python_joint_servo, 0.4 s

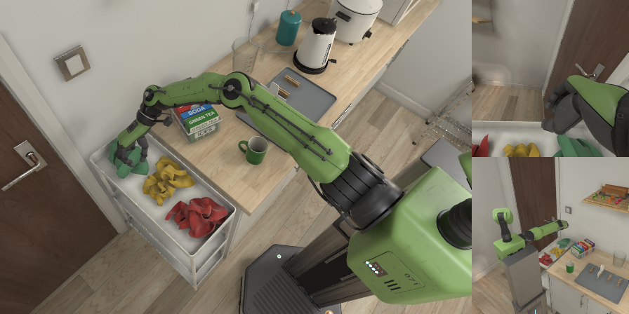R joints -44 87 46 50 107, 338 -678 172, 16 29 -94, 97 -22 10, 21, tips 15 29 124, 23 64 125, 6 64 125, -10 40 66. Torso joints 820. Base. Camera 473 -146 1049, -39 -34 -85, -77 64 10
arm.servo_j([-0.774, 1.514, 0.809, 0.864, 1.871])
arm.gripper.move(0.021)
arm.move_thumb(0.015, 0.029, 0.124)
arm.move_index(0.023, 0.064, 0.125)
arm.move_middle(0.006, 0.064, 0.125)
arm.move_ring(-0.010, 0.040, 0.066)
torso.move(0.820)
base.move(0.000, 0.000, 0.000)

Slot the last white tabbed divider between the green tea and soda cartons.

arm.servo_j([-0.772, 1.513, 0.807, 0.866, 1.869])
base.move(-0.088, 0.000, 0.000)
